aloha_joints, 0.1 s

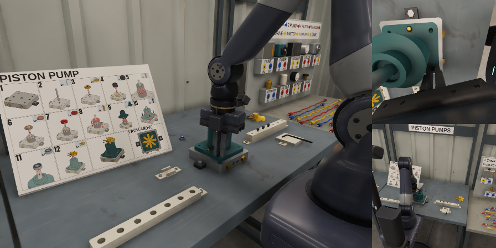R joints -10 25 118 1 38 -94, 363 55 55, 0 1 -100, -97 -23 0, 9. Torso joints 524. Base. Camera -19 519 352, 70 -62 -34, -66 -75 1
[-0.172, 0.429, 2.054, 0.011, 0.655, -1.643, 0.08, 0.524, 0.000, 0.000, 0.000]

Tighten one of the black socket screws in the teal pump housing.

[-0.174, 0.428, 2.052, 0.009, 0.659, -1.561, 0.21, 0.524, 0.000, 0.000, 0.000]
